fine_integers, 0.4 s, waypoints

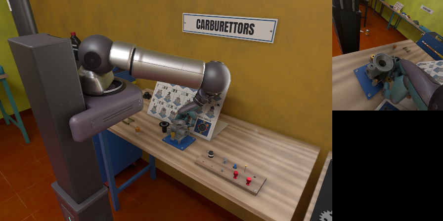R 434 -53 49, -18 -11 -98, -50 87 0, 6, tips 18 31 107, 18 60 108, 6 43 74, -10 40 66, -21 39 60. Base. Camera -316 -592 657, 66 58 -48, 65 -76 -2
43358,-5321,4907,7622,-28401,834,569,1756,3115,10673,1814,6027,10848,573,4341,7389,-1041,4026,6608,-2106,3914,5963,0,0,0

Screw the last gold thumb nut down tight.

43378,-5340,4884,7619,-28401,834,0,1969,5106,9587,2203,4121,9595,654,4348,6858,-1035,4018,6097,-2016,3917,5617,-26,-32,1
